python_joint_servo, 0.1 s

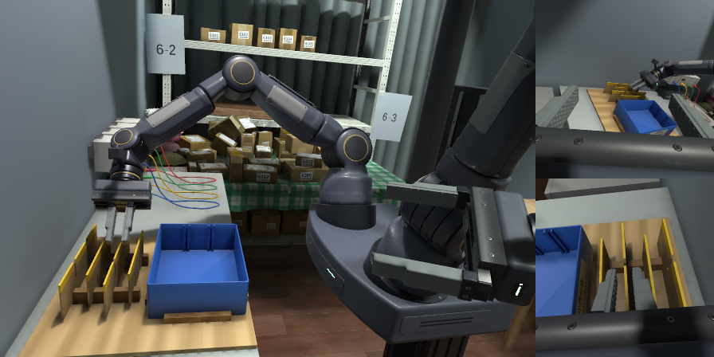R joints 0 60 3 66 35 56 74, 614 -9 911, 3 78 -63, 100 -4 0, 18. L joints 21 -5 -59 123 63 97 57, 279 373 1121, 82 -57 -7, -52 -80 31, 110. Torso joints 507. Base. Camera 499 681 1276, -24 -92 -32, -97 22 9
right.servo_j([-0.001, 1.042, 0.053, 1.153, 0.606, 0.986, 1.283])
right.gripper.move(0.018)
left.servo_j([0.361, -0.086, -1.024, 2.153, 1.091, 1.699, 0.987])
left.gripper.move(0.110)
torso.move(0.507)
base.move(0.000, 0.000, 0.000)

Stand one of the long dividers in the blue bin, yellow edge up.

right.servo_j([0.018, 1.088, 0.058, 1.149, 0.612, 0.957, 1.245])
left.servo_j([0.362, -0.086, -1.024, 2.153, 1.091, 1.700, 0.986])
